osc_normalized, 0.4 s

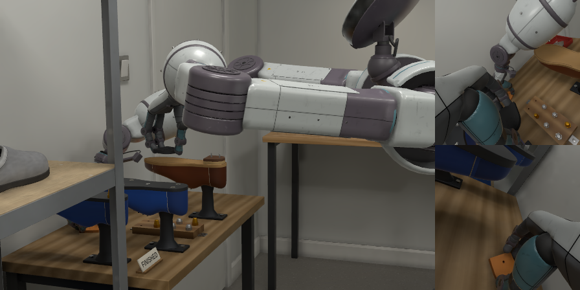R 944 -195 25, 2 -1 -100, 64 77 0, 45, tips 21 25 153, 30 89 155, 6 90 155. L 698 -105 261, 0 0 -100, -83 56 0, 48, tips 22 -23 153, 30 -91 155, 6 -92 154. Base. Camera 411 1650 567, 9 -98 -17, -100 -9 -1

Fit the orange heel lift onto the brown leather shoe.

[0.000, 0.000, 0.000, 0.000, 0.000, 0.000, 0.41, -0.001, 0.027, 0.001, 0.000, -0.044, 0.001, -0.001, 0.012, -0.001, 0.000, 0.000, 0.000, 0.000, 0.000, 0.000, 0.44, 0.000, 0.000, 0.000, 0.000, 0.000, 0.000, 0.000, 0.000, 0.000, 0.000, 0.000, 0.000]
